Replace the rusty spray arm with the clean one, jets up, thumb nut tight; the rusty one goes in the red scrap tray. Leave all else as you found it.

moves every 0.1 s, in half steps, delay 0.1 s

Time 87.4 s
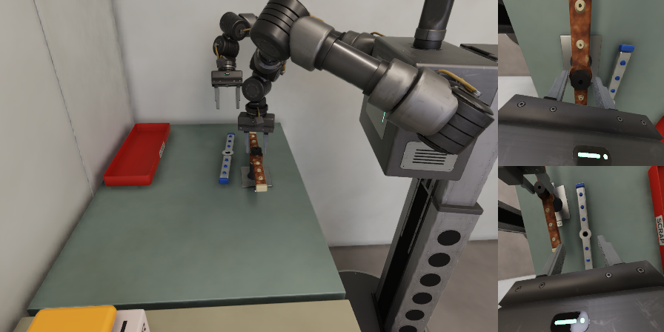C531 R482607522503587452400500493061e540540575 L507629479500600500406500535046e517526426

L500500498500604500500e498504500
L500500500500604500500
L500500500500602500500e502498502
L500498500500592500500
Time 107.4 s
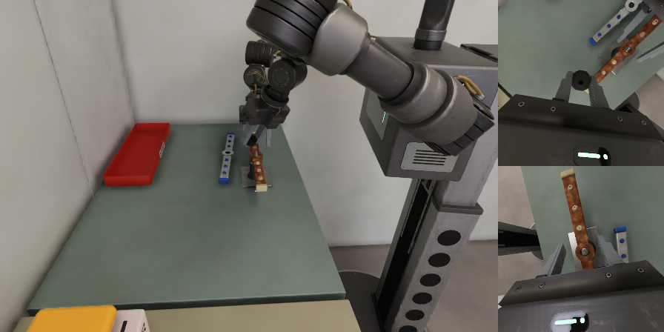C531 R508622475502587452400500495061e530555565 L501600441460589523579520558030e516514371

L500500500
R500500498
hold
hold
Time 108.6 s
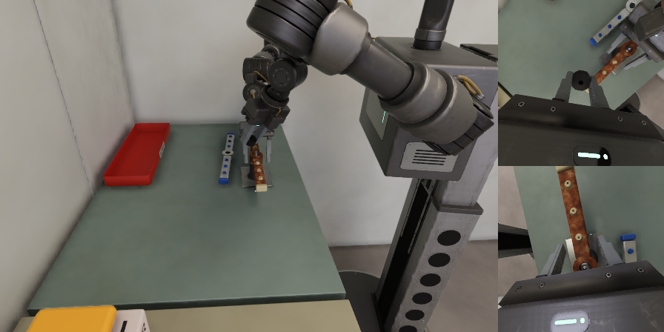C531 R508633468503587452400500493061e527563559 L501600441460589522579520558030e515514371

R500504498
hold
hold
R500500500500498500460
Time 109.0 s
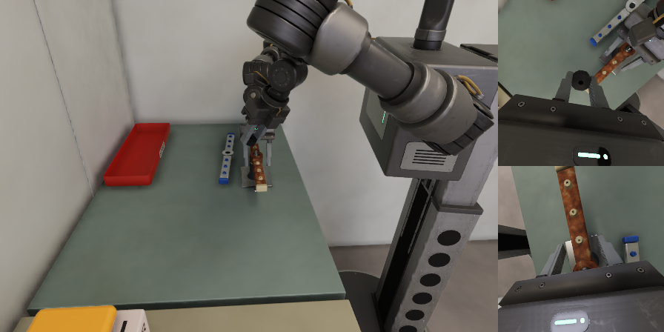C531 R508635467503587451400500494061e527564558 L501600441460589522579520558030e515514371

R500500500500498500460
R500500500500500500460
R500500500500500500460
R500500500500500500470
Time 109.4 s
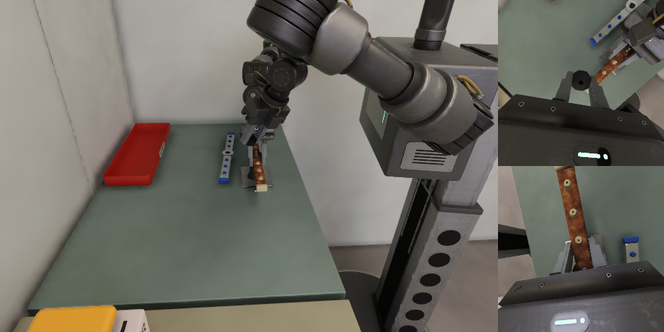C531 R508635467504587451400500493029e527564558 L501600441460589522579520558030e515514371

hold
R500496500
R500484500
R500466500
R502450500
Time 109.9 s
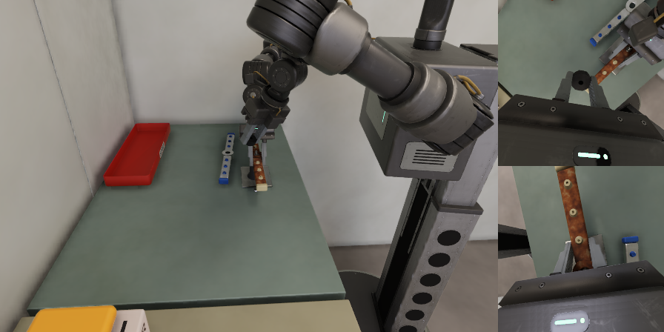C531 R508634467504587451400500493029e527564558 L501600441460589522579520558030e515514371

R502440500
R500438500500500500500
R500442500e504456501
R500460500e504464503
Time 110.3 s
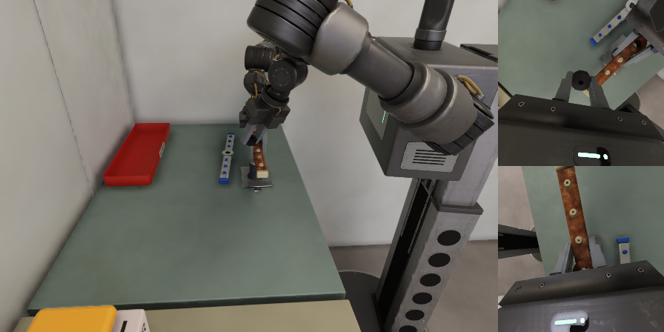C531 R508622468503587451400500493029e527556559 L501600441460589522579520558030e515514371

R500480500e502482500
R500492500
R500496500
hold
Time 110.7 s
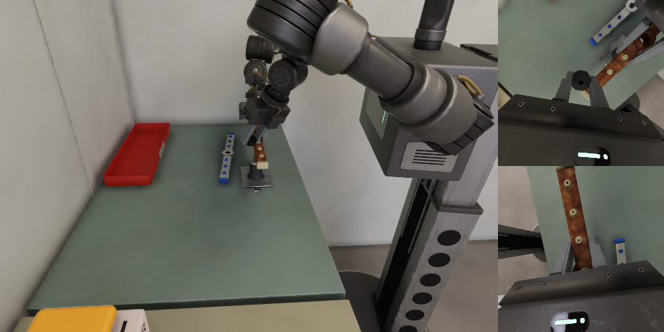C531 R508616468503587451400500493029e528551559 L501600441460589522579520558030e515514371

hold
B503500500
B513500501
B526500503
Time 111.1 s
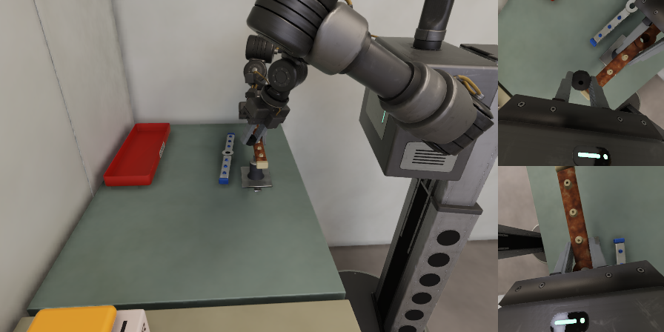C531 R507616468503587451400500493029e527551559 L501599441460589522579521558030e515514371

B539500505
B549500506
B557500507
B560500507
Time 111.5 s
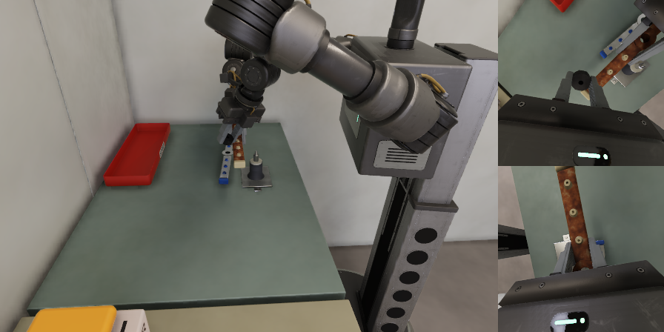C531 R485616468504587451400500491029e503551560 L478600441460589522578520559030e494514372

B560501507
B557501507
B550500505
B539500503
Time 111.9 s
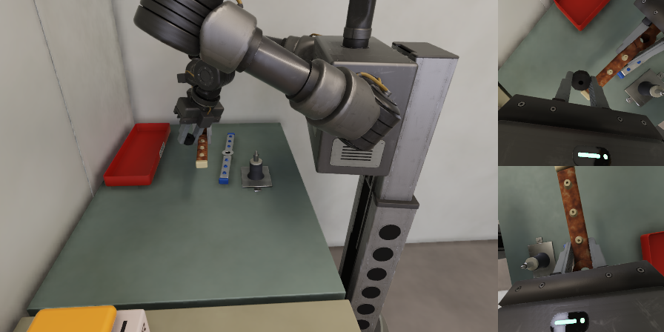C531 R459617468506587451401500489029e477551560 L453600441460589521577520561030e471514372

B528500503
B515500502
hold
hold
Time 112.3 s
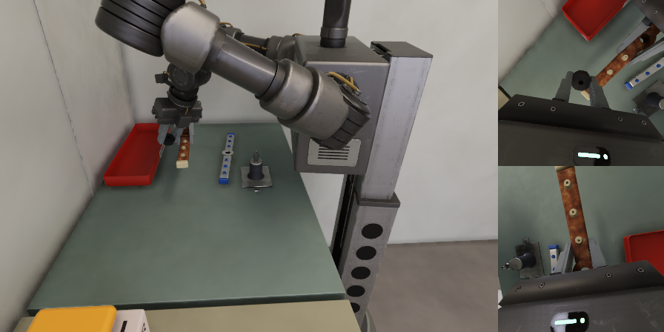C531 R452616468506587451401500489029e468551561 L446600441460589521576520561030e464514372

hold
hold
hold
hold
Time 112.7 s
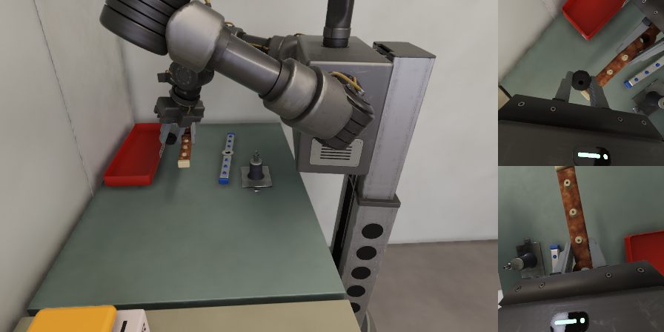C531 R452616468505587451401500489029e468551561 L446600441460589521576520561030e464514372

hold
hold
hold
R497500504
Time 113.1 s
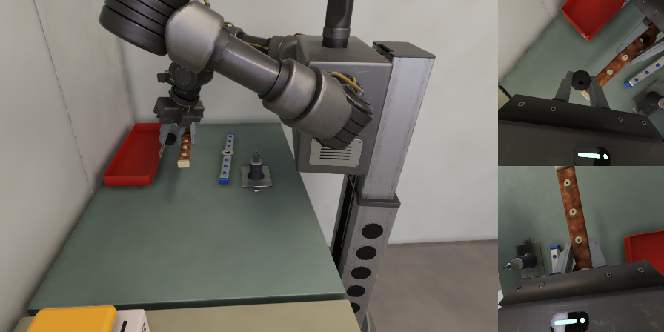C531 R453616468505587451401500489029e468551561 L447600441459589521576520561030e464514372

R484504513
R465510527
R444516543500502500500
R428520557
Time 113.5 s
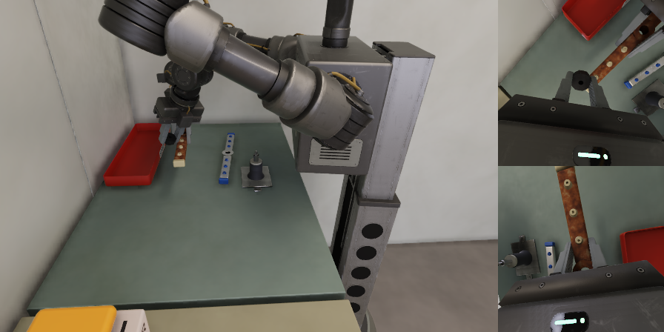C531 R445618474506587451401500489029e469552563 L447600441459589521576520561030e464514372

R421522560502504500500
R419524561
R419524560
R421522560500504502500
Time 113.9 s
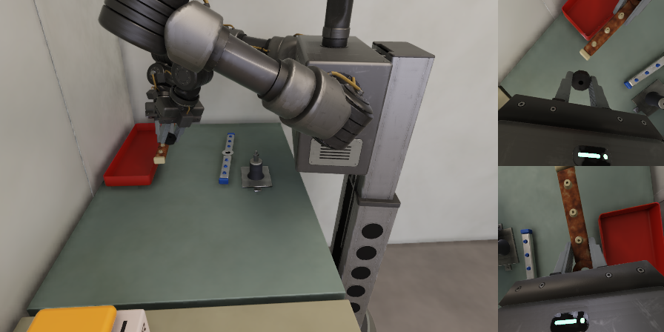C531 R427624487505587451400501490029e469554563 L447600441460589521576520561030e464514372

R421522560
R423524560
R425528559502502500500
R433532552502504500500
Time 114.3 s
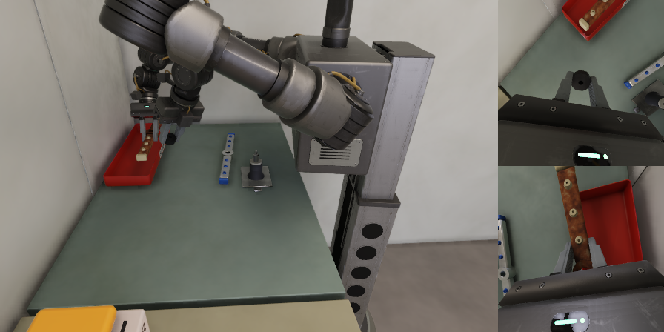C531 R410629500504587450400500492029e466555557 L447600441459589521576521561030e464514372

R451534536
R472534520
R488526508
R498516502
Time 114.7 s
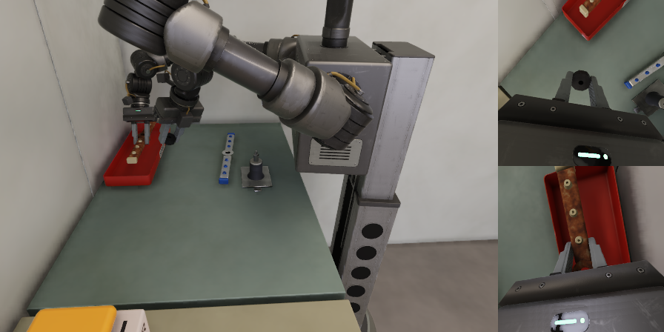C531 R403637506503587451400500493029e463559549 L446600441460589521576520561030e464514372

hold
R500500498502500500500
hold
hold
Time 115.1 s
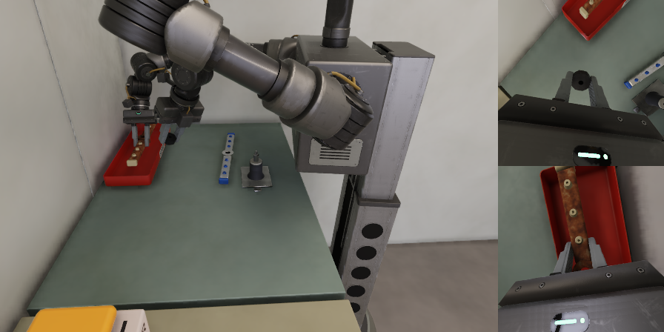C531 R403638506503587451400500493029e463560548 L447600441460589521576520561030e464514372

R500520502
R499544504
R498554502
R498548502
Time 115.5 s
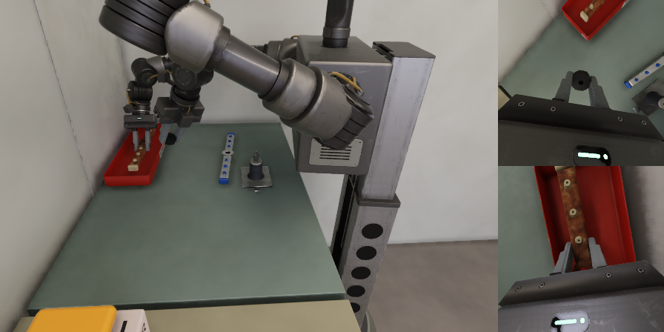C531 R402645506503587451400500493029e462565546 L447600441460589521576520561030e464514372

R500534502
R500518500
R500506500
hold
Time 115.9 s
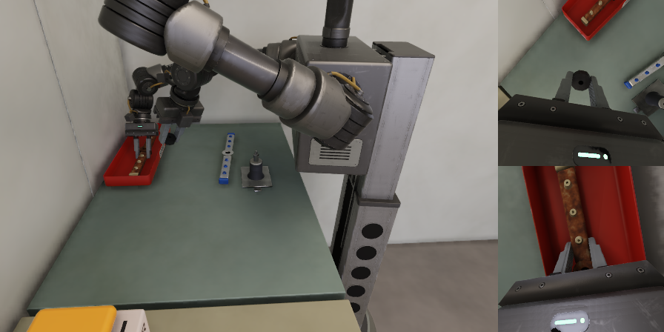C531 R402650506503587452400500493029e462568545 L447600441459589521576520561030e464514372

hold
R502502500500500500526
hold
hold
hold
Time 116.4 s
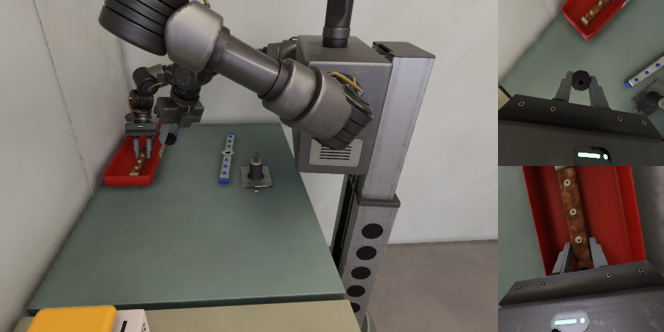C531 R402651506503587451400500493046e462568545 L447600441460589521576520561030e464514372

hold
hold
R500498498
R500480498
R500456500
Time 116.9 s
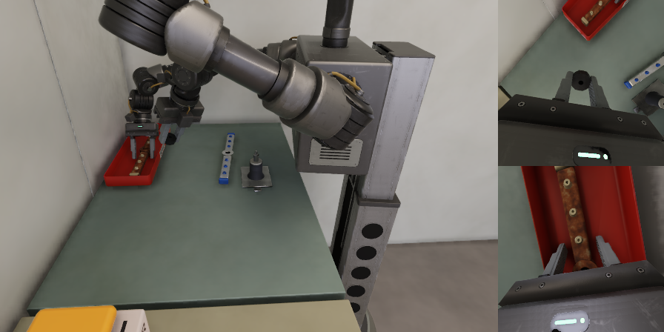C531 R402651506503587451400500493055e462568545 L447600441460589521576520561030e464514372

R500428502
R502408500
R504398501
R514402502
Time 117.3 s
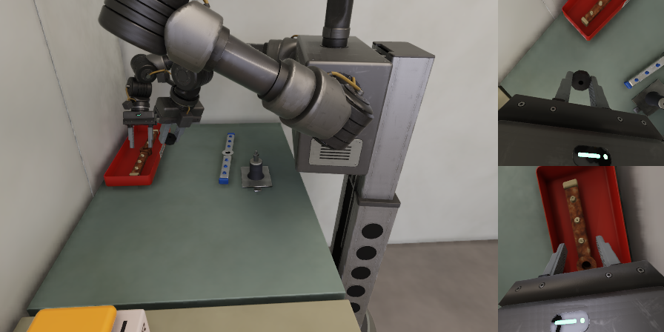C531 R402633506503587451400500493055e464555550 L447600441460589521576520561030e464514372

R539424509498502498500
R560446514498504500500
R562472516
R549490512500502500500
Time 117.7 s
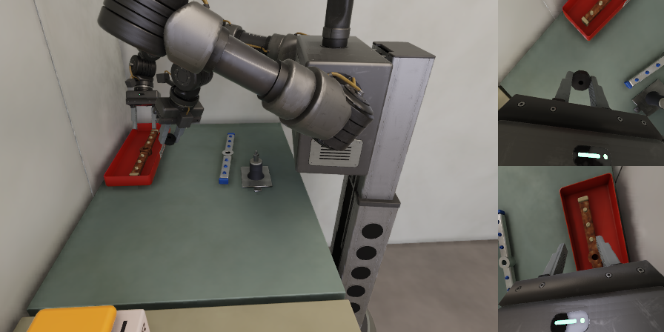C531 R411619508502587451400499495055e471548565 L447600441460589521576520561030e464515372

R532500505
R516502501
hold
R502500500
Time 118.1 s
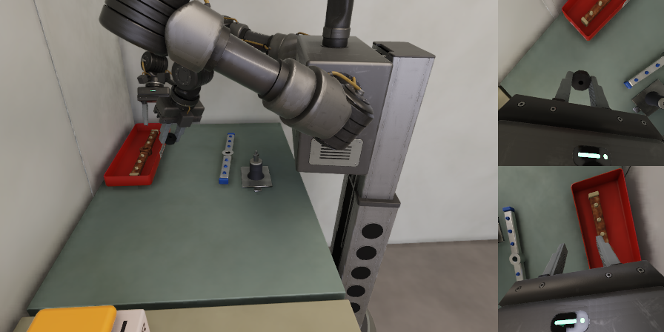C531 R417618510501587451400499496055e474548570 L447600441460589521576520561030e464514372

hold
hold
B499500500
B493500499
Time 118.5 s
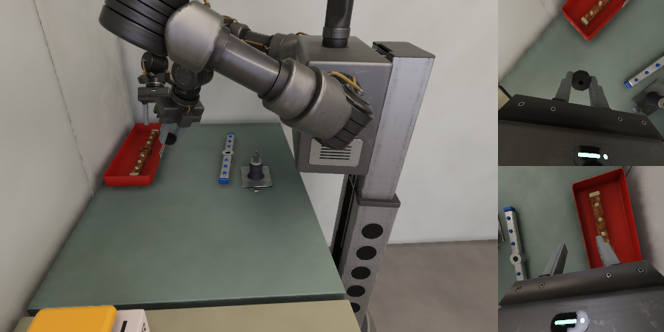C531 R418618510502587451400500496055e474548570 L447600441460589521576520561030e464514372

B481500498
B467500496
B455500495
B446500493
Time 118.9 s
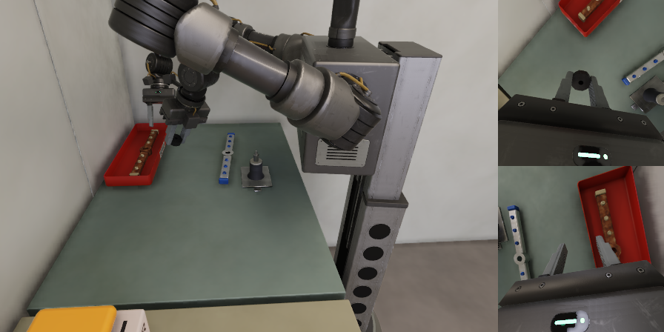C531 R427619510502587451400500497055e488548570 L455600441460589521577520561030e476515372

B441501493
B440501493
B442500495
B447500496
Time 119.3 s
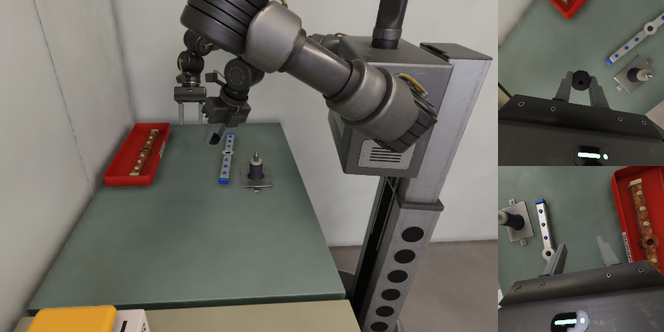C531 R455618511500587451400500499055e516548569 L483599441460589522578521559030e501514371

B454500495
B465500495
B479500497
hold
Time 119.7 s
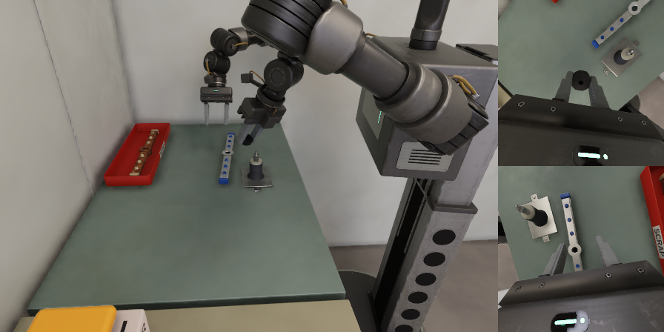C531 R475617510499587451400499500055e533548568 L501599440460589522579521558030e515514371

hold
hold
hold
hold
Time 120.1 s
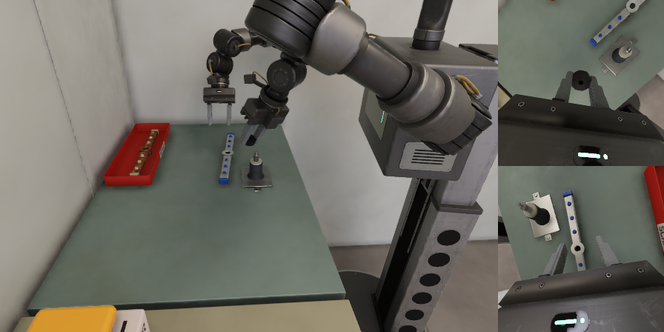C531 R474619511500587451400500500055e533548568 L500600441461589522579520558030e515515371

hold
hold
hold
R502516498
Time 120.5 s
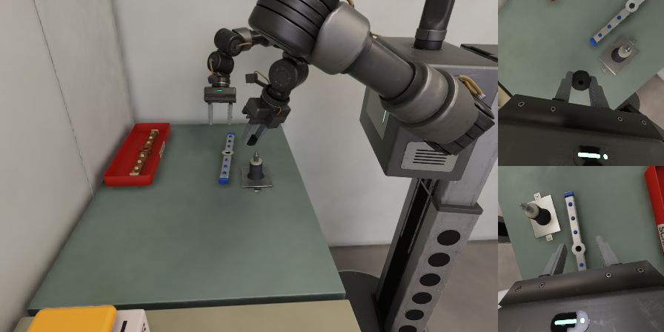C531 R475618510500587451400500500055e533548568 L501600441460589522579521558030e515514371

R511530498
R515542496500502500500
R513550496
R513552496
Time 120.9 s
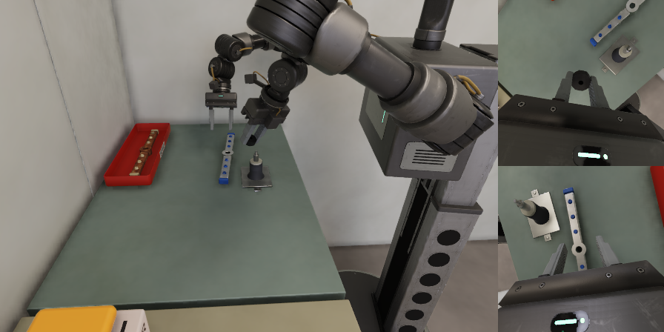C531 R477625510499587451400500501055e534554570 L501600441460589522579520558030e515514371

R513552496
R511544496500502500500
R511536496
R509522497
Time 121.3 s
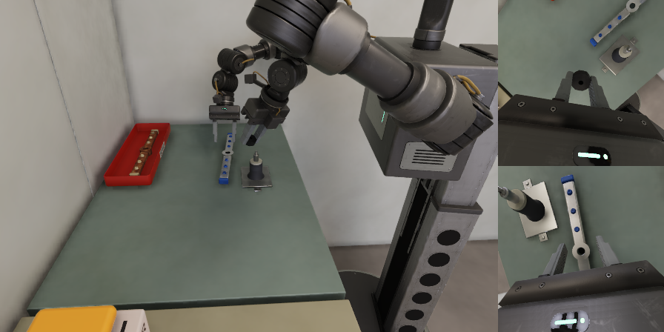C531 R479636509499587451400500502055e534560571 L501600441460589522579520558030e515514371

R504512501
R500506500
hold
hold
